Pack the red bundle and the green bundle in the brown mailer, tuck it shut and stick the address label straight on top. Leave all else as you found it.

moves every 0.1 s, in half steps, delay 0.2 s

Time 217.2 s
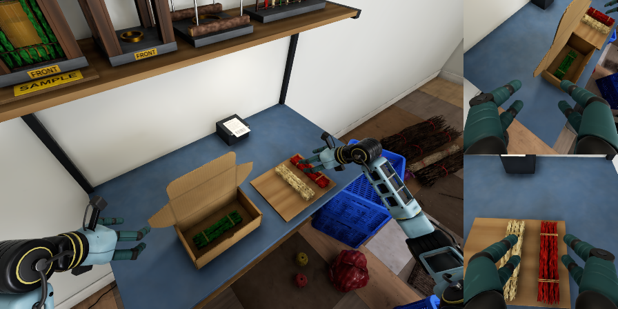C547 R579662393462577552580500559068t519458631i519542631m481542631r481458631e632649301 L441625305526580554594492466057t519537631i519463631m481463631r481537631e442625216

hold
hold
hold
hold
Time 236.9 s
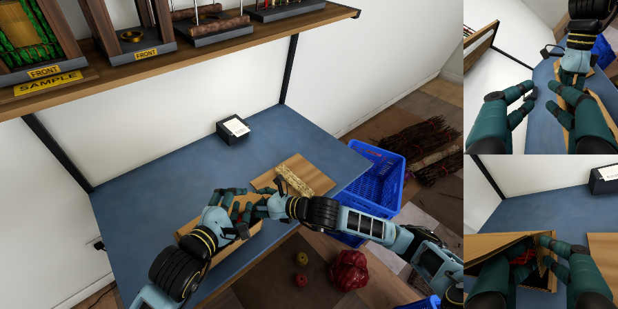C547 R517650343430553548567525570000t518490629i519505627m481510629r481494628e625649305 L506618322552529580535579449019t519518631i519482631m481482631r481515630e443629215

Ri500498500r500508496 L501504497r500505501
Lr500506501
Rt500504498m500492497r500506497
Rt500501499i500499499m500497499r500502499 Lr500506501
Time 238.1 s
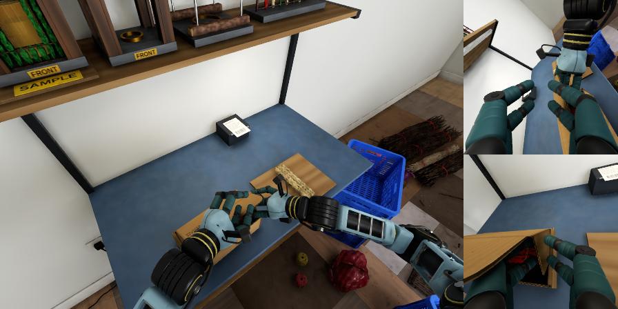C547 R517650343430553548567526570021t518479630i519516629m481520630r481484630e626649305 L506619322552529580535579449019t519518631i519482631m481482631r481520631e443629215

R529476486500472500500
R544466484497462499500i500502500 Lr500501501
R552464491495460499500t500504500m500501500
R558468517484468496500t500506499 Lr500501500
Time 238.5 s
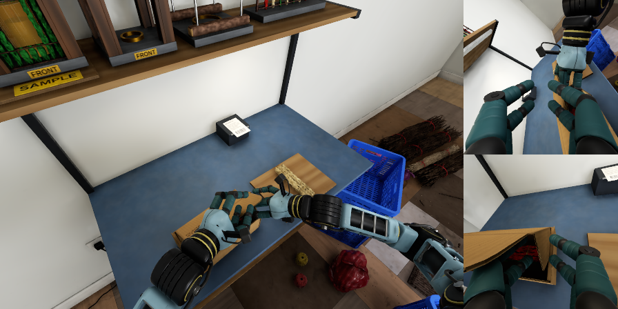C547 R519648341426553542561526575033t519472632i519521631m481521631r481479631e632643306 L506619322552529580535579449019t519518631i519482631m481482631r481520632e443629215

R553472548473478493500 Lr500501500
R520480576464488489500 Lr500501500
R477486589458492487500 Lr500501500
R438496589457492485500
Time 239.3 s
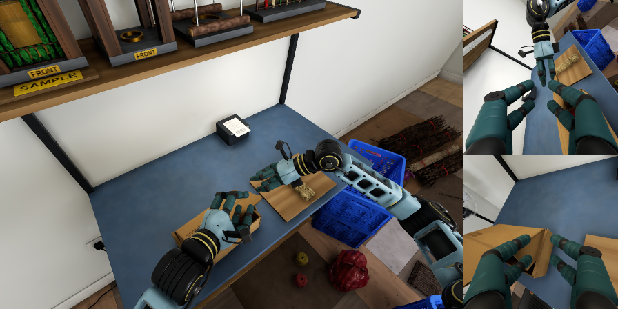C547 R520643359426567506548546574028t519478631i519522631m481522631r481479631e617635320 L506619322552529580535579449019t519518631i519482631m481482631r481518631e443629215

R395550505475496489500
R392560488478498490500 Lr500501499
R392566476482498492500
R391570470483498491500
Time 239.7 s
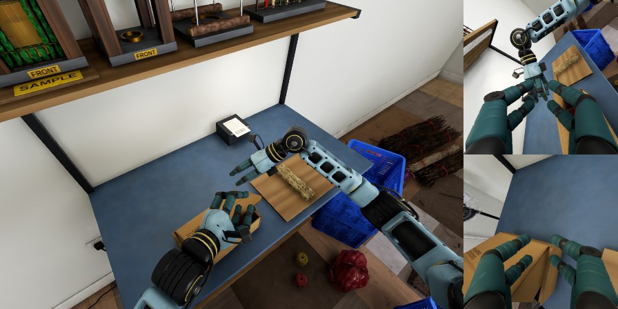C547 R503649363431572491548556568028t519478631i519522631m481522631r481479631e597633323 L506619322552529580535579449019t519518631i519482631m481482631r481518631e443629215

R393572466484498493500
R407568463487500494500 Lr500502501
R427560461490500494500 L501500497503500501500
R455548457 L501500495510502506500
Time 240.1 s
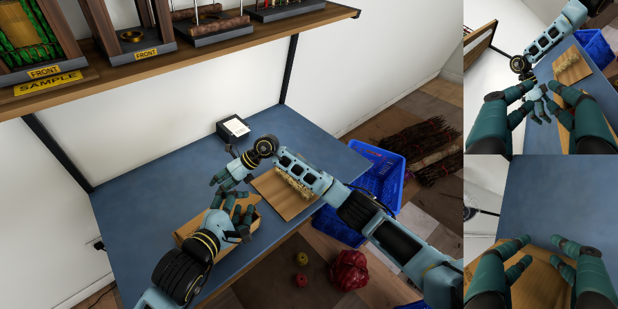C547 R486660359434573482550560562028t519478631i519522631m481522631r481479631e579631321 L506619322552529580535579449019t519518631i519482631m481482631r481517630e443629215

R478538457 L506500490520504511500r500502501
R493524467 L506500487531506517500
L507502484536508519500
L510506481540510521500r500503501
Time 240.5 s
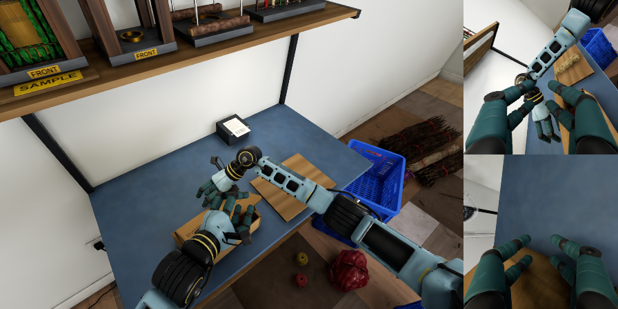C547 R479667353436574479551561560028t519478631i519522631m481522631r481479631e576633318 L507619322552526582532583453019t519518631i519482631m481482631r481517631e443630213

R500506491498502501500m500499500 L511514480540508521500
L515526478539506524500
L517538474536504523500r500505501e501520465
Rm500498500 L519556473529502518500e501514465
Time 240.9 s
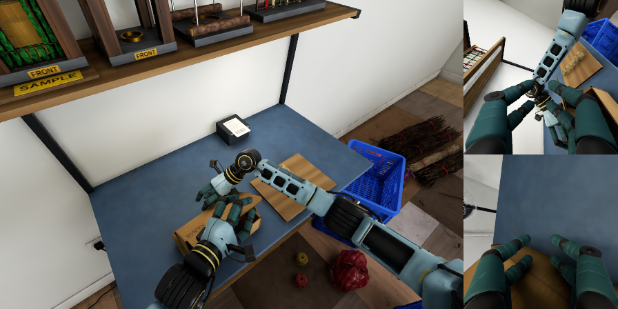C547 R479668352436574479550561561028t519478631i519522631m481523631r481479631e575632318 L508619318553515584520593470019t519518631i519482631m481482631r481515631e443633208

Re501512495 L518570476t500502500i500497500m500497500r500511502e503516468
L513576483506502503500r500514502
L508574493499502498500t500505500i500495500m500495500r500519502
Rr500499500 L502564503r500518502
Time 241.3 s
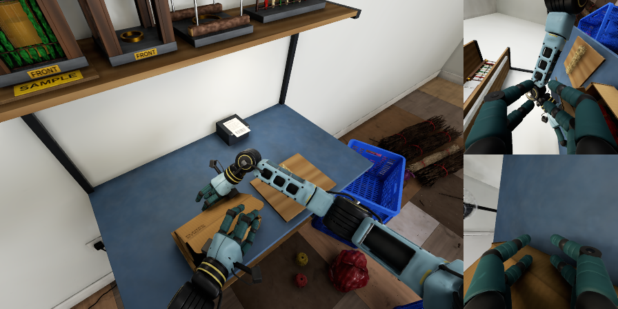C547 R479668351436574478550561561028t519478631i519522631m481523631r481479631e574632318 L511626314552509585511598483021t519519631i519481631m481481631r481513630e444636202

R500504496m500498500 L496556509498502497500t500506500i500494500m500495500r500518501
Rm500498500 L488552511495502496500m500496500
L479546516492500493500t500505500i500494500m500494500r500513499
L472536520489498493500r500509499e482460517
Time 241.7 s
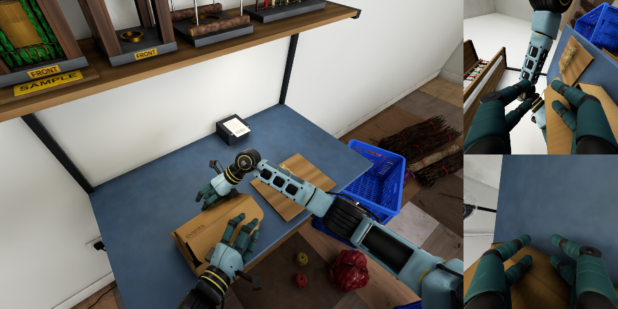C547 R478668352436574478550561561028t519478631i519522631m481522631r481478631e575633318 L511636314553509585512598482032t519525631i519476631m481476631r481530632e444638202

L471526521486496492500t500505500i500494500m500494500r500510499e483462519
L471518521481494490500i500496500r500508499
Rm500501500 L473516522475490489500t500506500i500494500m500494500r500509499
L477510525469490486500i500496500
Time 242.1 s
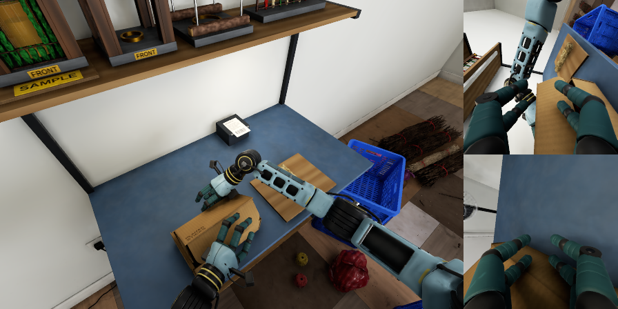C547 R478668351436574479551562560028t519478631i519522631m481520631r481478631e575634318 L507642318552512584517596476043t519529631i519471631m481471631r481536631e442633204

L481506527465488483500t500505500i500495500m500495500r500508500
Rm500501500 L484506528461488483500r500506500
L485506527458486483500t500500501i500499500m500499500r500502501
L490510522458486483500t500499500r500499501
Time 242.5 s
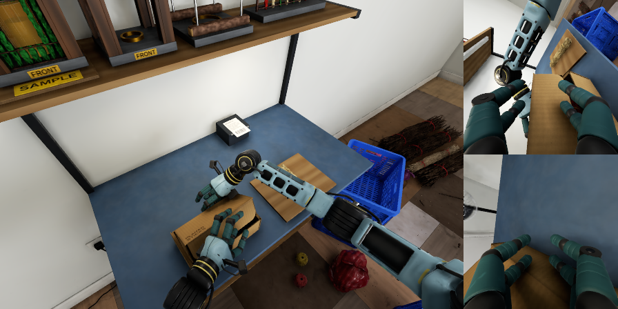C547 R478668351436574479551561560028t519478631i519522631m481521631r481478631e575634318 L503644322549522584527588462053t519535631i519466631m481466631r481541630e442630208

L492514518457488481500t500496500i500503500m500503500r500497501
L495518515457490481500r500495501
L497520511458490483500r500495500
L500516507470494487500r500495500
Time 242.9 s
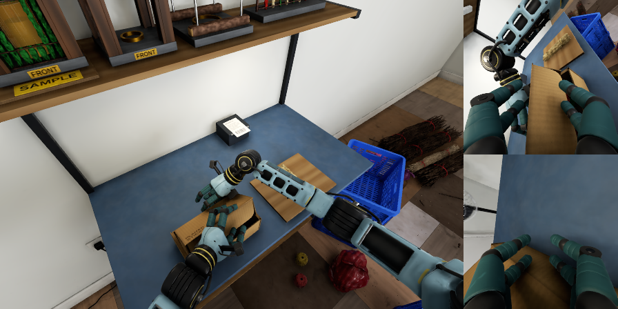C547 R478668351436574479551561560028t519478631i519522631m481522631r481478631e575634318 L501646325547537581538574444051t519534631i519466631m481466631r481540631e442628213

L500510504483496494500t500498500i500503500m500504500r500497500
Rm500501500 L501502502t500494499i500509499m500509499r500493500
Lt500501500i500501500m500501500r500496500
Lt500502500r500495500
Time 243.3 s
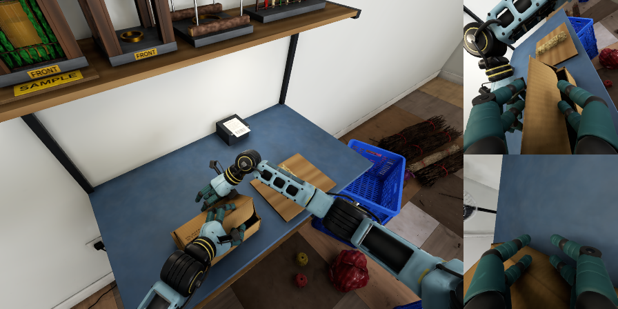C547 R478668351436574479551561560028t519478631i519522631m481522631r481478631e575634318 L501649326547546575545561435047t519531631i519468631m481467631r481536631e443627216

Li500496501
L499502498496498498500t500496500i500505500m500505500
L495506496483492491500t500492499i500511498m500511498r500490499
L493510495474488487500t500489498i500516496m500516497r500486498
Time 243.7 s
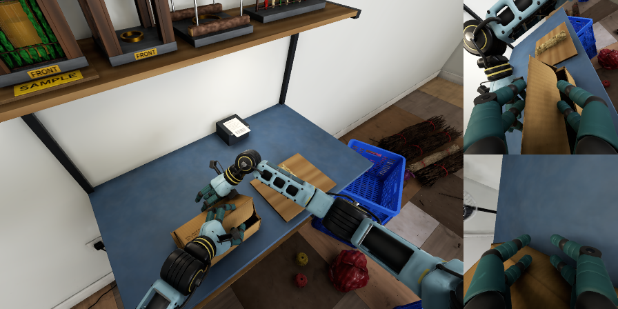C547 R478668351436574479551561560028t519478631i519522631m481523631r481478631e575634318 L501649326547547575545560434046t519532631i519469631m481467631r481535631e443627216

Rm500499500 L494514494468490484500t500490498i500516496m500519496r500483497
L496514498467492482500
L496514500463496480500t500505502i500491502m500503500r500496500
L497514502463496480500
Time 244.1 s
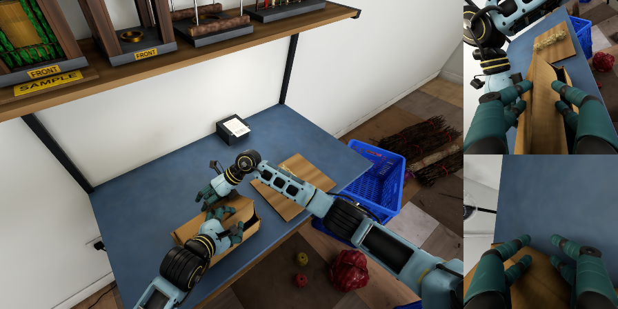C547 R478668351436574479551562560028t519478631i519522631m481522631r481478631e575634318 L501650326546553571552548429020t519520629i519484628m481472631r481529631e443625218

L499514498463496484500t500507502i500488503m500500501r500497501
L504514495464496486500r500494500
L506512494464498486500r500492500
L506514494462498482500m500504500r500490499
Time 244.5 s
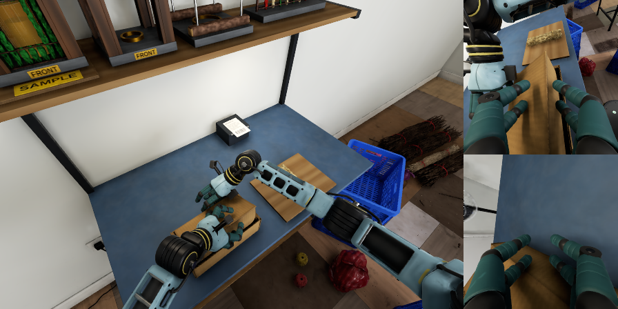C547 R478668351436574479551562560028t519478631i519522631m481522631r481478631e575634318 L500652326551562560558528423035t519526631i519474631m481471631r481533632e444624222

Rm500501500 L506516494460500482500r500490498
L503518498460500482500r500491498
L500518504461500481500m500507499r500491498
L496520509470500487500m500508499
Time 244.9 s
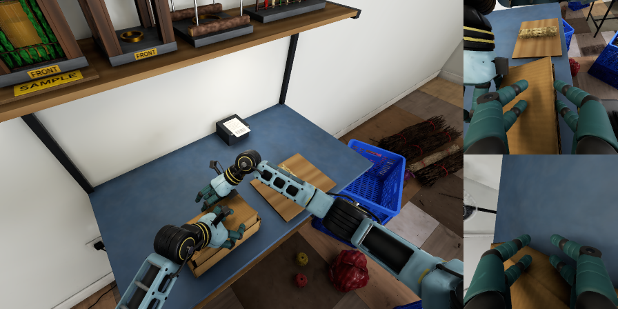C547 R478668351436574479551562560028t519478631i519522631m481522631r481478631e575634318 L501654325556568548560507420037t519527631i519474631m481469632r481529632e447623227

L492522514486500499500m500509499r500492498
L493522511503500510500m500507499r500498499
L495522507516500516500r500504501
L497518502519500517500m500501500r500505501
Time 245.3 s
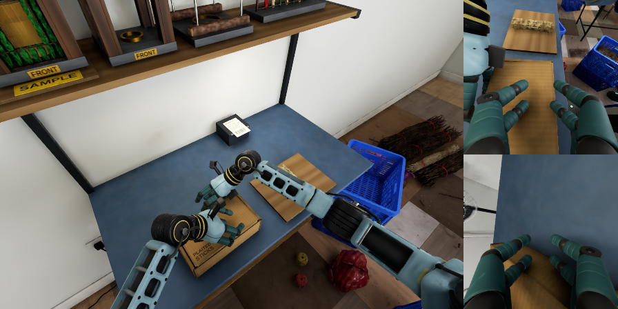C547 R478668351436574479551562560028t519478631i519522631m481522631r481478631e576634317 L500657326560571537560492420037t519527631i519474631m481475631r481522630e449623231

L498514501m500498501r500505501
Lm500495501
L500506500504500502500m500494501
Lm500493501
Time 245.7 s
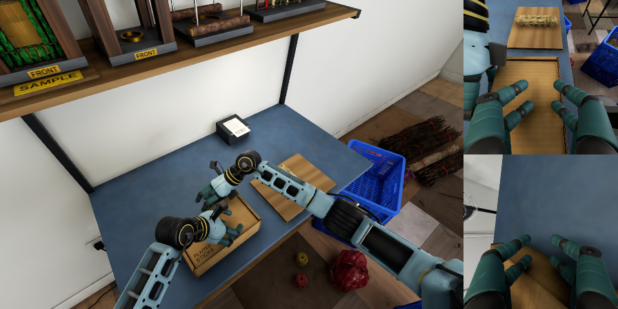C547 R478668351436574479551562560028t519478631i519522631m481522631r481478631e576634317 L500659327554572543560503420037t519527631i519474631m481480630r481526631e449623230

Rm500499500 Lm500493501
R502496503 L501502497r500502501
R509482525500504500500 L501484497m500495501
R519466549499508503500t500498500i500502500m500502500r500498500 L498462497t500495500i500505500m500502501r500496501
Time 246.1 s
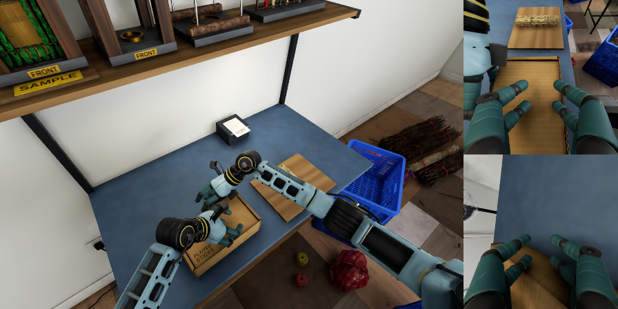C547 R478668351436573479551562560028t519478631i519522631m481522631r481478631e575634317 L500659327554572544560504420037t519527631i519474631m481475631r481526631e449623230

R532464565498518504500 L492448486m500504500r500495500
R545474566495530507500 L482450473t500495500m500505500
R555486563494542510500 L471462457502500499500t500496500i500505500m500506500r500495500
R558494561493548511500 L458476443t500498499i500502499m500503499r500497499
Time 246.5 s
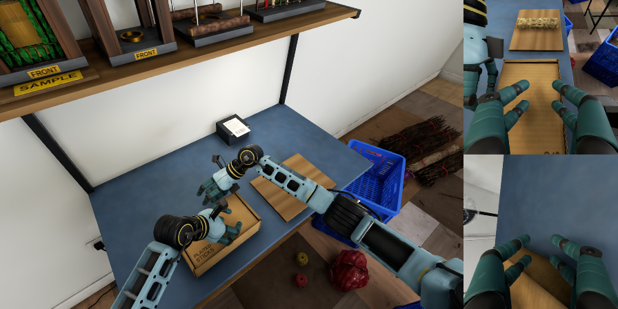C547 R481664359434573482553563557031t519476631i519524631m481523631r481476631e577631320 L499654326554572544560504420029t519523631i519477631m481475631r481524631e447621228

R560496560493550511500 L452484435t500495499i500507498m500508498r500492498
R560496560493548511500 L447490431t500498499i500503499m500503499r500497499
R559496559493548511500 L446490430t500495499i500508498m500509498r500492498
R560496560491550512500e549524493 L446492430499502498500t500501501i500498501m500498501r500502501
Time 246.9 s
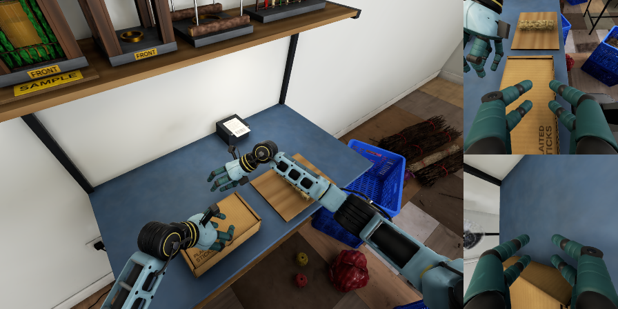C547 R490663369427568497562568539032t519476631i519524631m481524631r481476631e589636320 L492650318554571545560504420020t519519630i519482630m481481630r481518630e442620218

R560498560491550512500 L446492430m500498501
R558498561491550512500 L448492433i500496502
R557498560493550511500 L463494452
R557498560493550511500 L480496472499500498500
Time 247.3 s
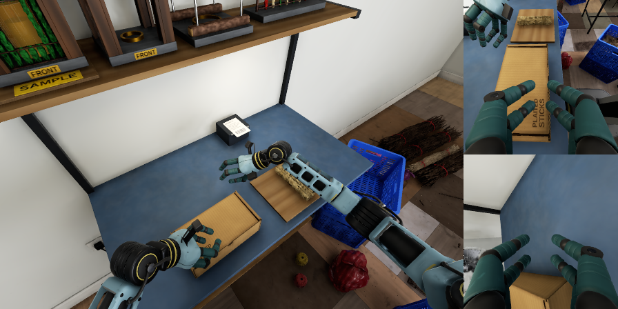C547 R499663380424564514565574518032t519476631i519524631m481524631r481476631e597639319 L483648307554571545560504420020t519518631i519482630m481482631r481518631e438620207

R557498560493550511500
R558498561493550511500
R558496561493548511500
R557496560493548511500 L501498497
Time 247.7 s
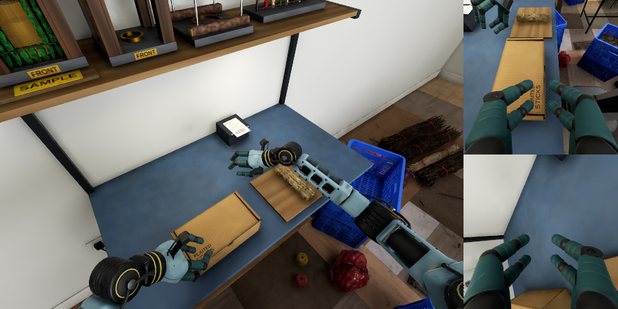C547 R507662389426561529563577499032t519476631i519524631m481524631r481476631e601641319 L480648303555571544560503420021t519519631i519481631m481481631r481519631e437619203

R557496560493550511500
R557498560493550511500
R555496561493550511500
R555496561493550511500
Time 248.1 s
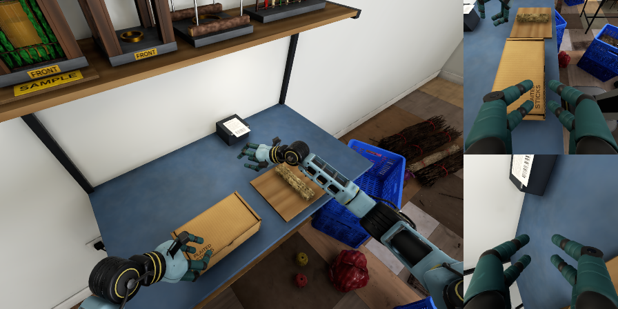C547 R517662400434558548554581477032t519476631i519524631m481524631r481476631e605641318 L480647303555571544560503420022t519519631i519481631m481481631r481519631e437619203

R555496561493550511500
R553496557493548511500
R540496542495536507500
hold
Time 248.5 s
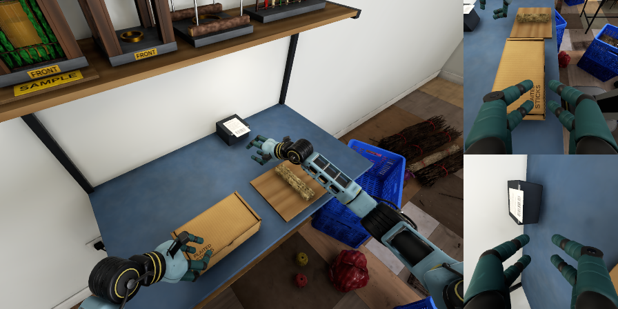C547 R526662411445556561540583461032t519476631i519524631m481524631r481476631e605642318 L480647303555571544560503420022t519519631i519481631m481481631r481519631e437619203

R508498507
L501500497
hold
hold
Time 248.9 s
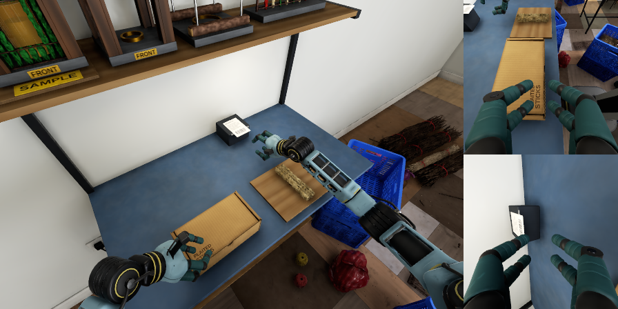C547 R530661415451556567533583454032t519476631i519524631m481524631r481476631e604641318 L480647303555571544560503420022t519519631i519481631m481481631r481519631e437619203

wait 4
B504500500
B513500500
R499500498 B526500500
B535500500
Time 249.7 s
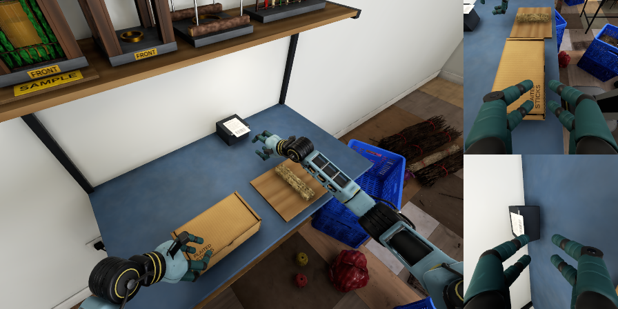C547 R530661415451556567533583455032t519476631i519524631m481524631r481476631e603641320 L479647303555571544560503420022t519519631i519481631m481481631r481519631e436619205

B537500500
B531500500
B518500500
hold
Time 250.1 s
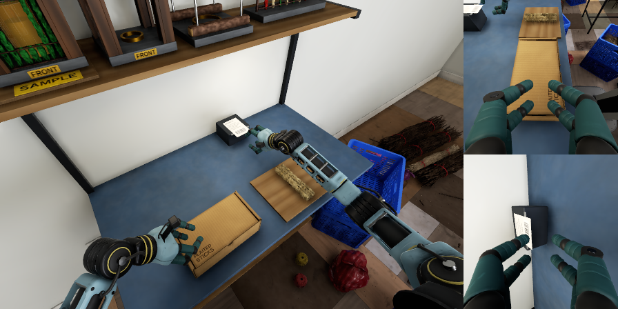C547 R521663428452557567533582454032t519476631i519524631m481524631r481476631e594641331 L471648315555571544560503420022t519519631i519481631m481481631r481519631e428619216

hold
hold
hold
hold
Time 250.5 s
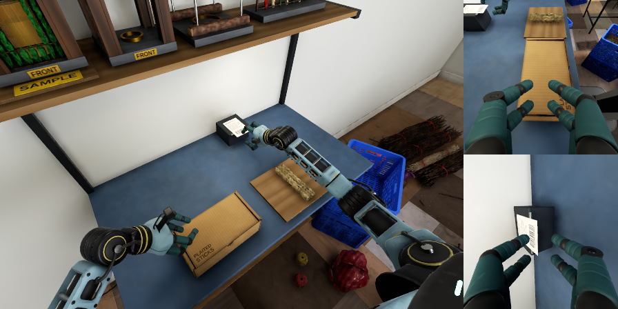C547 R521661428451556567533583455032t519476631i519524631m481524631r481476631e594642332 L470647316555571544560504420022t519519631i519481631m481481631r481519631e427619217

hold
hold
hold
hold
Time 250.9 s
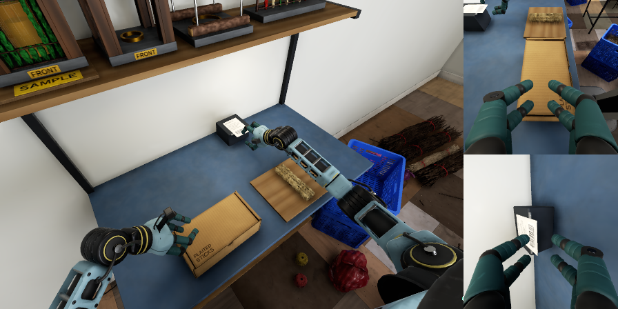C547 R520662429451556567533583454032t519476631i519524631m481524631r481476631e594642332 L470648317555571544560503420022t519519631i519481631m481481631r481519631e427619217

hold
R498500501
R494506510
R489512520
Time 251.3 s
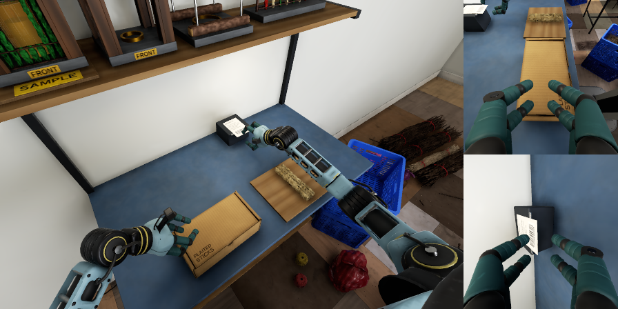C547 R520662429451556567533583455032t519476631i519524631m481524631r481476631e594641332 L470648317555571544560503420022t519519631i519481631m481481631r481519631e427619217

R485514530
R479510532
R478508533
R478504531
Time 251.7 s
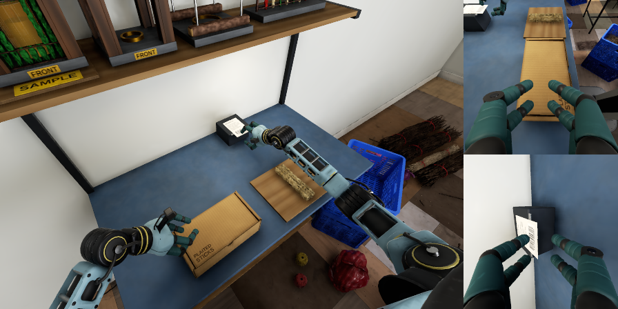C547 R518664433451556567533583454032t519476631i519524631m481524631r481476631e589639334 L470648317555571544560503420022t519519631i519481631m481481631r481519631e427619217

R484502521
hold
hold
Rt500504500i500496500m500495500r500505500
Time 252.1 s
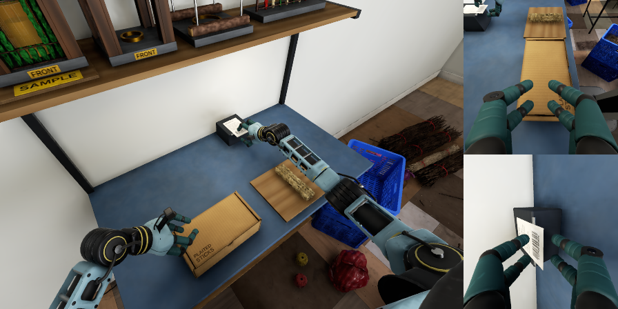C547 R515665438451556567533583454032t519476631i519524631m481524631r481476631e582635335 L470648317555571544560503420022t519519631i519481631m481481631r481519631e427619217

hold
Rt500504500i500496500m500495500r500505500
Rt500504500i500496500m500495500r500505500
Rt500504500i500496500m500495500r500505500
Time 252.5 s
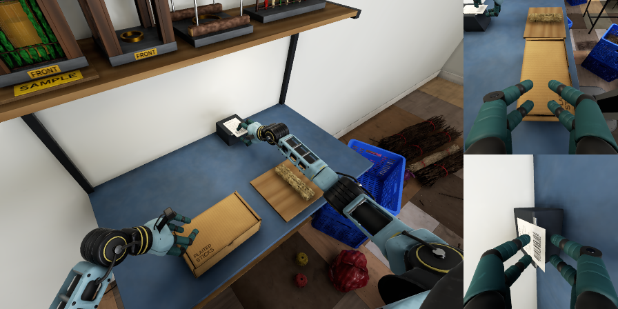C547 R515665438451556567533583455027t519478631i519522631m481521631r481479631e582635335 L470648317555571544560503420022t519519631i519481631m481481631r481519631e427619217

Rt500504500i500496500m500495500r500505500
Rt500504500i500496500m500495500r500505500
Rt500504500i500496500m500495500r500505500
Rt500504500i500496500m500495500r500505500
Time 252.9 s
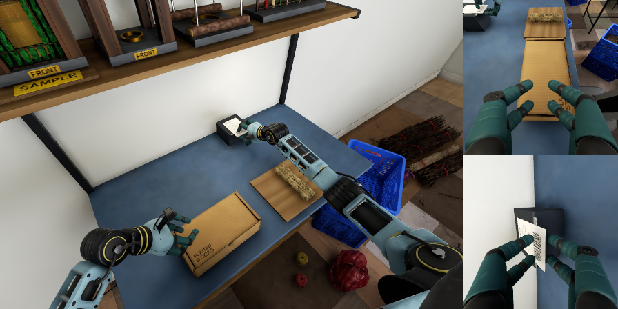C547 R515665438451556567533583455018t519483631i519517631m481515631r481485631e582635335 L470648317555571544560503420022t519519631i519481631m481481631r481519631e427619217

Rt500504500i500496500m500495500r500505500
Rt500504500i500496500m500495500r500505500
Rt499504500i500496500m500495500r500505500
Rt499504500i500498500m500495500r500505500
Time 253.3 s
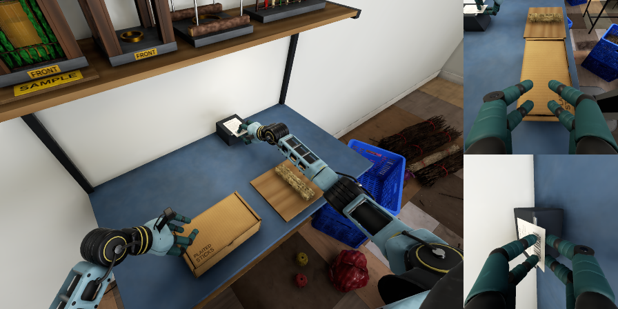C547 R515665438451556567533583455009t519488631i519513631m481510631r481490631e582635335 L470648317555571544560503420022t519519631i519481631m481481631r481519631e427619217

Rt500504500i500502500m500499499r500500499
Rt500504500m500500499r500500499
Rt500500499i500498499m500495498r500504498
Rt500503498i500492497m500489496r500510496
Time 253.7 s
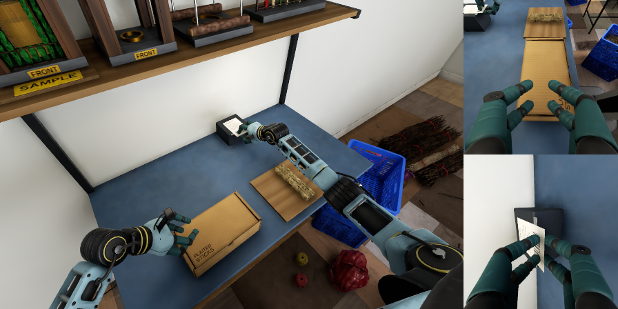C547 R515665438451556567533583455003t518492631i519511631m481508632r481491632e582635335 L470648317555571544560503420022t519519631i519481631m481481631r481519631e427619217

Rt500505497i500487496m500484494r500514495
Rt500507497i500488495m500484493r500515494
Rt500507497m500486494
R501500497i500492497
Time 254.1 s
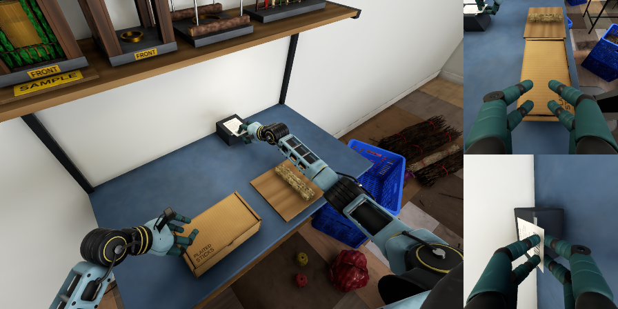C547 R515664438451556567533583455000t518492630i519507630m481506631r481492631e582635335 L470648317555571544560503420022t519519631i519481631m481481631r481519631e427619217

R503488494t500507497
R507466489i500492496
R509442476500498500500
R507424459499490498500
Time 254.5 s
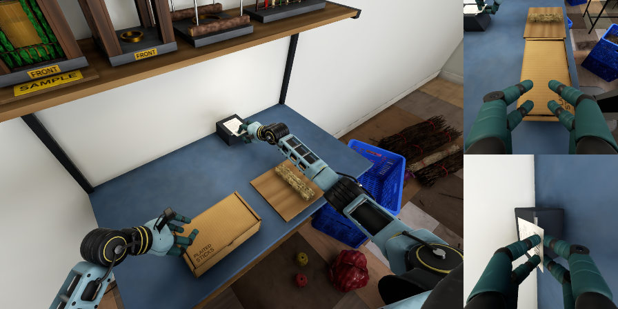C547 R515664438451556567533583455000t518493630i519507630m481506631r481493631e583635336 L470648317555571544560503420022t519519631i519481631m481481631r481519631e427619217

R499416441501478497500
R486414427500466496500
R477418416500456496500
R474424406499450494500
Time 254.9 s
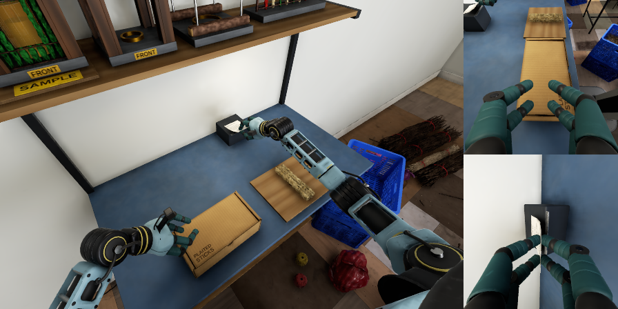C547 R515653432448556564536583457000t518494630i519506629m481505631r481493631e590636336 L470647316555571544560503420022t519519631i519481631m481481631r481519631e427619217

R475436399498448497500
R476450394497448495500
R476466389498448497500
R476480385499448494500e517510493
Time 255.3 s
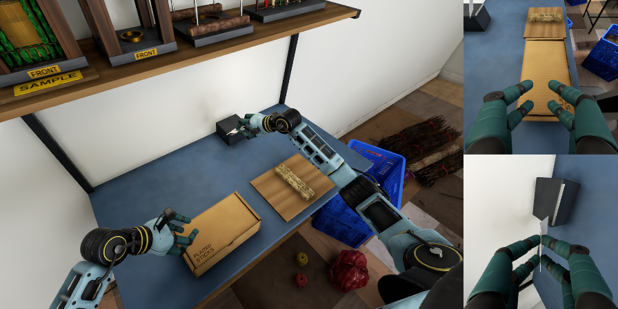C547 R511641417435558549548581467000t518494630i519506629m481505631r481493631e596634336 L470648317555571544560503420022t519519631i519481631m481481631r481519631e427619217

R476490382500446496500
R475494380499446494500
R475496380497448495500
R475496380497448495500
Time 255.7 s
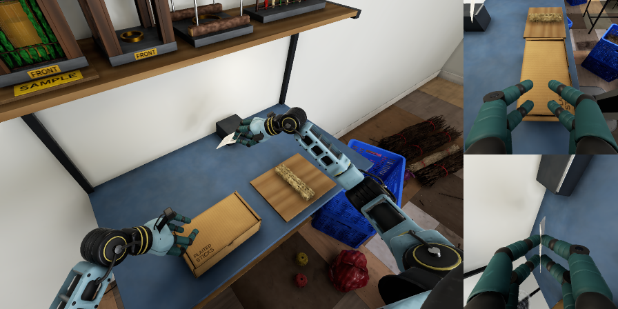C547 R507638402427560532557580480000t518494630i519506629m481505631r481493631e599636335 L470648317555571544560503420022t519519631i519481631m481481631r481519631e427619217

R477498379497448495500
R478498381498448497500
R478498381500448496500
R475498380499446494500
